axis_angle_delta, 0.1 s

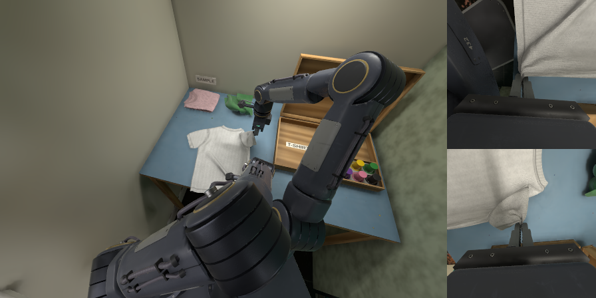R 478 -297 87, 0 0 -100, 86 -51 0, 4. L 217 -177 35, 0 0 -100, 86 -50 0, 3. Base. Head -15 57. Camera 40 -20 705, 52 -14 -84, -26 -97 0

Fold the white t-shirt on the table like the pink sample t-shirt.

right position: 0.2 0.5 0.8; rotation: -0.94 0.34 -0.04 0.2; gripper: 0.1
left position: 0.1 0.3 0.5; rotation: -0.85 0.52 0.06 0.2; gripper: 0.2
base: 0.0 0.0 0.0
head: 0.2 0.0
